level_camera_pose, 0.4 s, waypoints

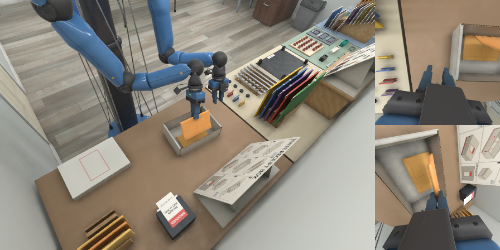R 90 743 591, 7 86 -51, 47 -48 -74, 8. L 221 782 738, 13 95 -28, -90 0 -43, 28. Base. Camera 914, 6 81 58, 100 -7 0
R523686398507586449547452426008 L555695434513595472410500457028 B500500500

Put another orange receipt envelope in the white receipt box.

R525701393505588453549457424043 L555696434
